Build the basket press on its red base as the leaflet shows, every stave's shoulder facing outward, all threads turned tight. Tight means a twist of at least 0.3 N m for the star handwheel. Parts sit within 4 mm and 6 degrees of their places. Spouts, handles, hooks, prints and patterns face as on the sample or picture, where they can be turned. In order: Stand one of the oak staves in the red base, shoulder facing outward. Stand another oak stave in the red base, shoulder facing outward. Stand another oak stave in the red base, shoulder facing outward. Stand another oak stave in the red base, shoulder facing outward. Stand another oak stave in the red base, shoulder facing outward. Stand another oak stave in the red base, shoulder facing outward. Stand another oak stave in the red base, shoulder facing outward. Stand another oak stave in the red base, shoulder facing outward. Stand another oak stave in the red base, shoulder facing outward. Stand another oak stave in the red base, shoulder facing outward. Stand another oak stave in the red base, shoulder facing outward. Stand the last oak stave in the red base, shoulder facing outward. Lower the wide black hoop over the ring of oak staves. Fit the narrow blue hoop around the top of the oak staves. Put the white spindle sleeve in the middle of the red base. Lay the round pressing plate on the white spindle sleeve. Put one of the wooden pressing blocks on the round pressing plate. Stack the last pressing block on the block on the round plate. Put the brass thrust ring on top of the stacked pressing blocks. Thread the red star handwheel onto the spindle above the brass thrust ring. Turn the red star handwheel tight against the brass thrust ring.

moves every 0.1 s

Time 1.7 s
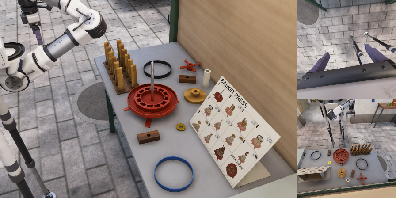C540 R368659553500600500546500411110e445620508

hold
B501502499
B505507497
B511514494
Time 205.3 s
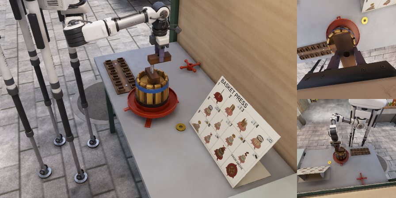C540 R511680539500600500532500405041e426634512

hold
hold
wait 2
R495500504
R489502508
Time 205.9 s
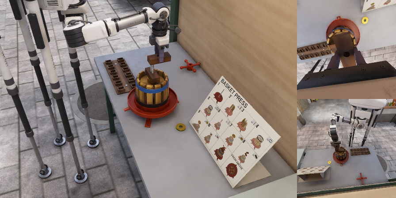C540 R511680540500600500532500405041e425635511

R483503512
R481504515e488498498
R486506511
R493508506
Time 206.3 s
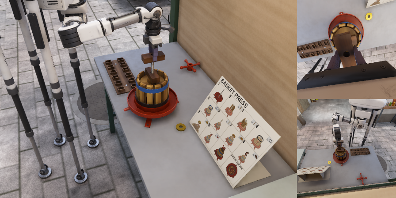C540 R504682545500600500532500405041e421635510

R497510502
R499510501
R500509500
R500510500
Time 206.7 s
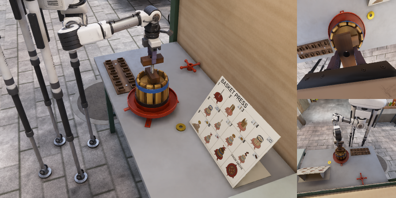C540 R503686545500600500532500405041e420637510

R500515500
R500520500
R500524501e500510498
R500525501e499509498
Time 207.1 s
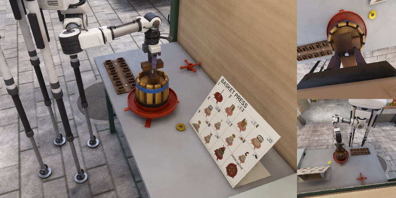C540 R503695545500600500532500405041e420641509

R500519501
R500511501
R500505501
hold
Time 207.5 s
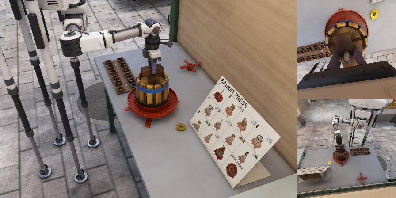C540 R503701545500600500532500405041e420644508

hold
hold
R499500500500500500511
hold
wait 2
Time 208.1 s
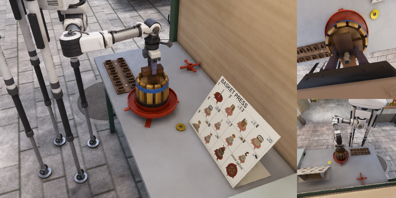C540 R503701545500600499532499405050e420644508

hold
hold
R500496500
R500490500
R501480499
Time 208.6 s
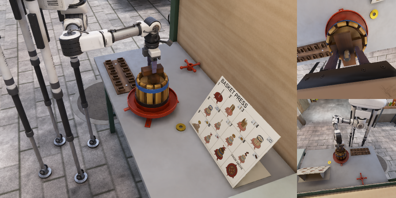C540 R503698545500600500532500405052e420643509

R502468499e500483503
R504462496500501500500e501480504
R507465492500502500500e504483505
R512476486500503500514e506489504
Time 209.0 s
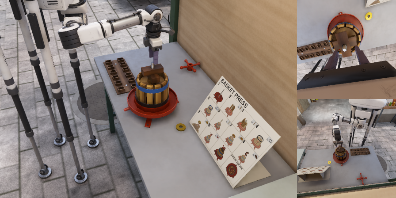C540 R505683543500600500531500405052e421636510

R517490481500505500500
R522507476500507501500
R527524472500508500500
R530535468500509500500
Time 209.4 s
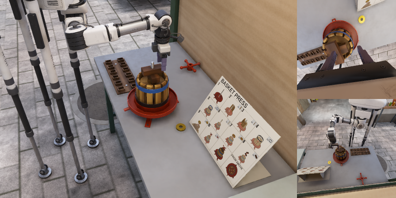C540 R516688532500600500520500402066e427638511

R531541466500509500500e521520502
R531544466499509499500e524519504
R531545466499509499500
R529547468500509499500
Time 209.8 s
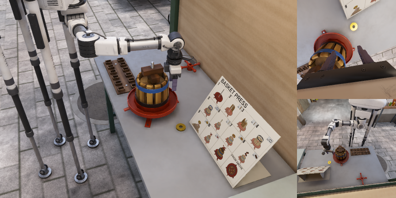C540 R529707517500600500506500400066e437647513

R527551471500508500500
R522555476499507500500e524529509
R518559482499506499500e520528510
R513559487499504499500e517530510
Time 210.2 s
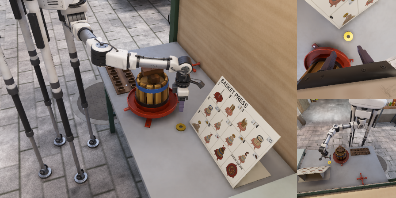C540 R537731507499600500496500400066e448660517

R508558493e511530509
R504551497e507527507
R501540499e505522506
R500528500e503515505
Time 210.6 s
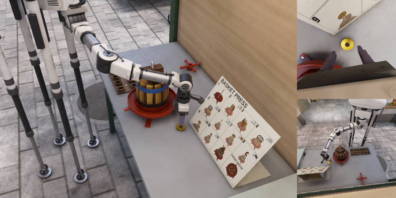C540 R539750506499600500496500400066e452671520

R500519500e502508503
R500511500e501504501
R500504500500501500500e500504501
Re499500500
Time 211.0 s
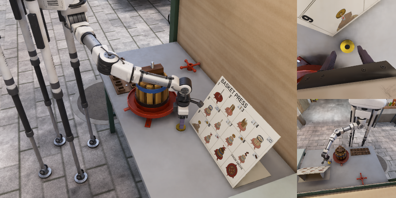C540 R539754506500600500495500400066e453674521

hold
hold
hold
R501504499
R501510497
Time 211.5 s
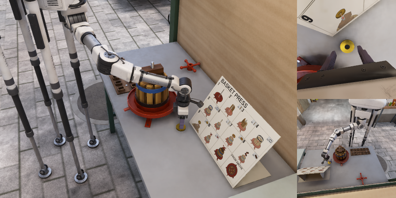C540 R539755505500600500495500400066e453674521

R501515498
R501516498
R500514499
R500510500
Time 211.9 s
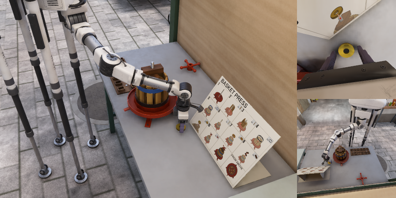C540 R539761505500600500495500400066e454678523

R500505500
hold
hold
R500500500500500500460
R500500500500500500460
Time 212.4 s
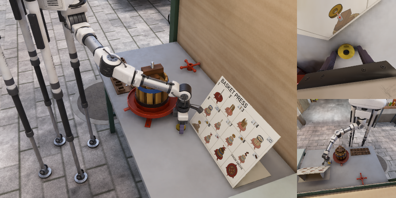C540 R539763505500600500495500400066e455679524

R500500500500500500460
hold
R500500500500500500460
R500500500500500500490
R500500500500500500490
R500500500500500500490
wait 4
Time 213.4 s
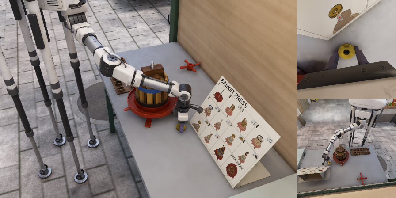C540 R539763504500600500495500400049e455679524

R501494500
R500486500
R499472501
R497459503e490477489
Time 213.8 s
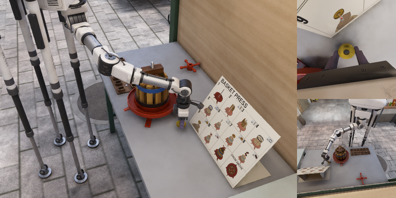C540 R539754505500600500495500400049e453676522

R494448508e485469486
R491442513e483467486
R486442519e478469486
R482444524e477468487
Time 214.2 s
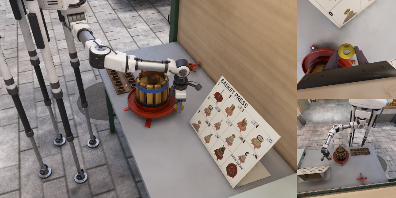C540 R534730512500600499495499400049e446662516

R479447528e478471489
R479447530e478471492
R478448531e480472494
R478449531e483471497
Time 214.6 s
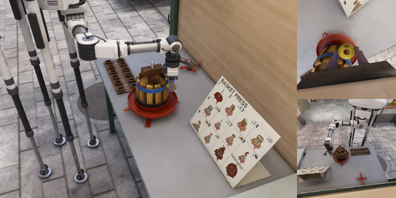C540 R525708525500600499495499400049e436650512

R479447530
R479449529
R480453527e487475501
R482459524e491476503
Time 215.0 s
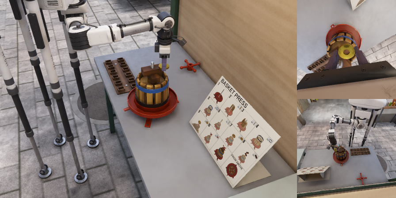C540 R517689535500600500495500400049e430638512

R486466521e493481503
R489472517e495485503
R491481513500500500500
R493490510
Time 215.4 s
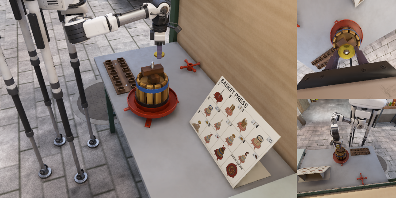C540 R511677544500600499495499400049e427631513

R495502507
R497512504
R499514502
R500510501
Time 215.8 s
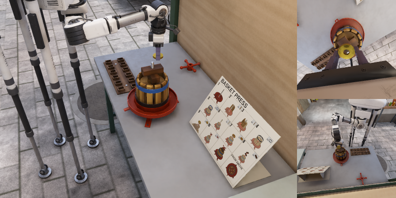C540 R510681545500600500495500400049e427633512

hold
R500501500
hold
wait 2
R495500500
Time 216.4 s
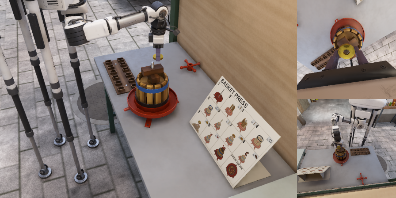C540 R510682545500600500495500400049e427633512

R489502500
R485504500
R483506501e486501497
R488508501e488502497
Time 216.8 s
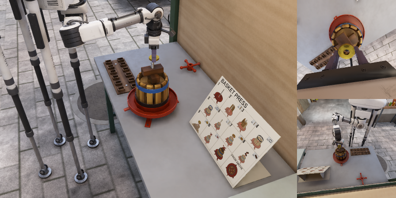C540 R504684545500600500495500400049e421634511

R494508500e493502498
R498509500
R500509500
R500509500
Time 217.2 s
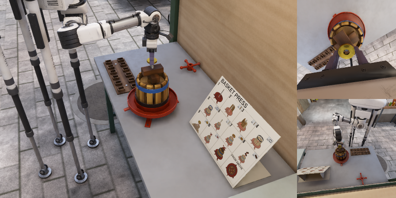C540 R503688545500600500495500400049e420636510

R500509500
R500512500
R499515501
R499513501
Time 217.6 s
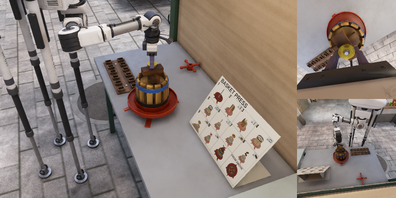C540 R503693545500600499495499400049e420639509

R499509501
R499505501
hold
hold
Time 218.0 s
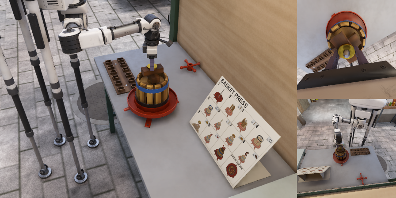C540 R503696545500600499495499400049e420640509

hold
R499500501501500500512
hold
hold
hold
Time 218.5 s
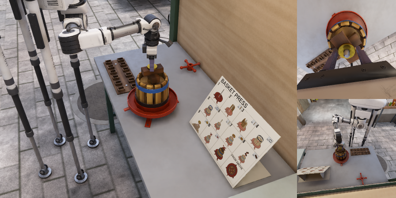C540 R503696545500600500495500400061e420640509

hold
hold
R500496500
R500490500e500491502
R501480501
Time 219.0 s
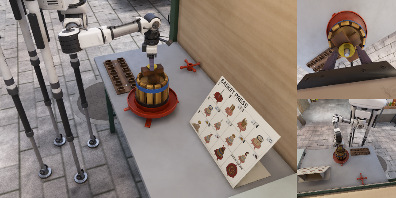C540 R503694545500600500495500400061e420639509

R503469504
R507468510500501500500
R512476517499502500500
R518489525499503501497e527487510
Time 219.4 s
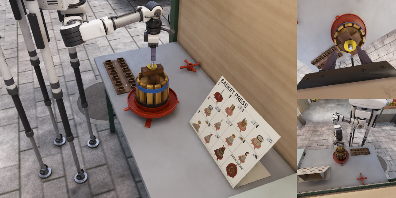C540 R505683549500600500494500400061e424633512

R524504535500504501500e536493512
R529516542500505500500e542500514
R532524546500506499500e547507517
R533527549501506499500e549509521
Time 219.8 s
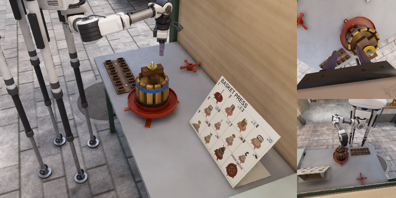C540 R518687567500600499486499401058e442632518

R533528549501506500500e549509525
R533528549500506500500e548511529
R534528549500506499500e547515532
R534528549500506499500e544515535
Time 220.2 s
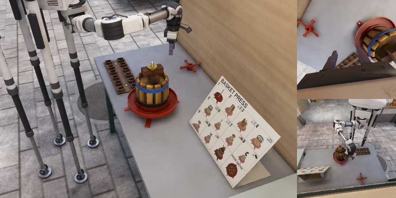C540 R531698586499600500478499402058e463637530

R534528548500505499500e542515539
R533529548500505500500e539517542
R534529548500506500500e536519545
R534529549500506499500e533521548
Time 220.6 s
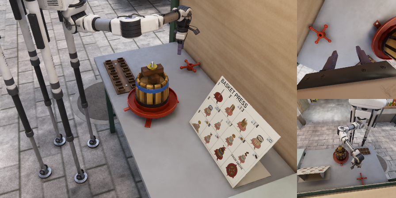C540 R545710607499600500470499405058e481644549

R534528549500506499500e530520553
R533530547500506499500
R531534545500505499500
R527540538500504499500
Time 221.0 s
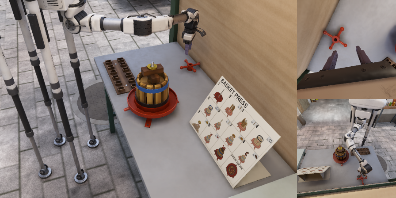C540 R561724630499600499461499408058e492655573

R520545528500504499500e509529544
R513545517e504527532
R507540509e501522521
R503530503e500516511
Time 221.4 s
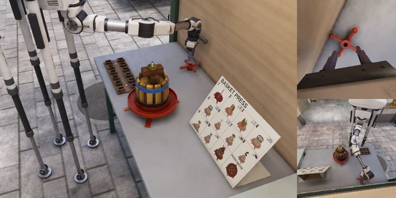C540 R567741639499600499458499409058e495666589

R501520500e499511504
R501511499e499506501
hold
hold
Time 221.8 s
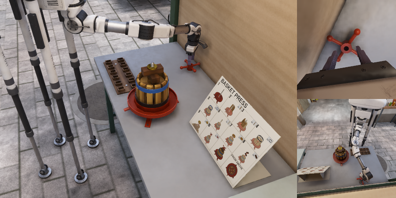C540 R567748639500600499458500409058e494669590

hold
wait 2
R499506501500501500500
R499513501
R499518501
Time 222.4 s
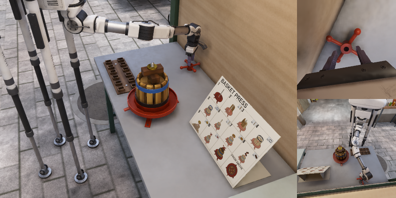C540 R567751640500600499457500410058e494671591

R499519501
R499517501
R500513500
R500507500
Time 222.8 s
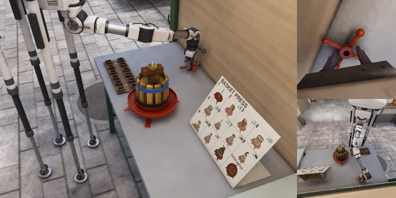C540 R567758640500600499457500410058e494675593

hold
R500500500
R500500500500500500460
R500500500500500500460
R500500500500500500460
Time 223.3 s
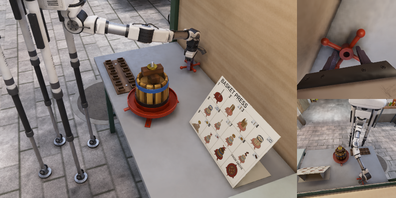C540 R567759640500600499457500410058e494675593

hold
R500500500500500500460
R500500500500500500460
hold
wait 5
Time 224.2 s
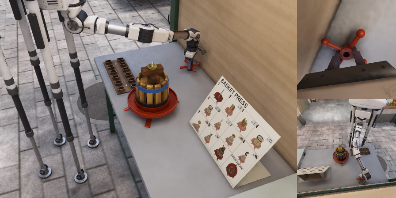C540 R567759640500600500457500410038e494675593

R500494500
R500485500
R500471498500499500500e502481489
R497458494e502474480
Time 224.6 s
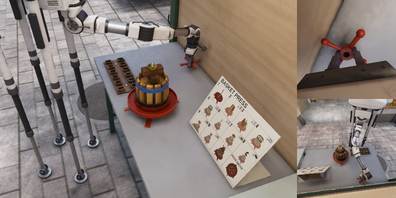C540 R567751639500600499458500409038e494672591

R492449486501496500500e501468468
R486446478501493501500
R480450467500491501500
R475457461500489500500
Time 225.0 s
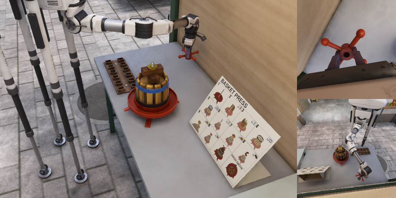C540 R560730628500600500468500405038e492658574

R472463457500488500500e480473446
R471465456500488501500e477475450
R472466455500487501500e474478453
R472466456500487500500e471478456
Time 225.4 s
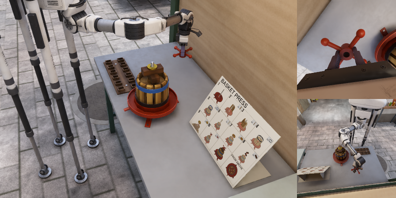C540 R548715609500600500486500401038e483648551

R471466455500487500500e468480458
R471466455500487501500e465481461
R471466455500487501500e463481464
R472466455500487500500e461482467
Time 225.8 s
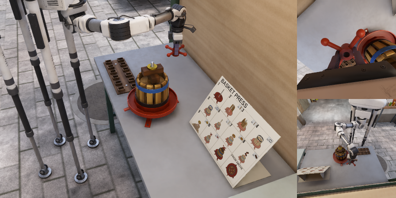C540 R537703592500600500503500400038e468639534

R472466455500487500500e460484470
R472466456500487501500e459487473
R472466455500487501500e458487476
R472467456501488500500e457490478
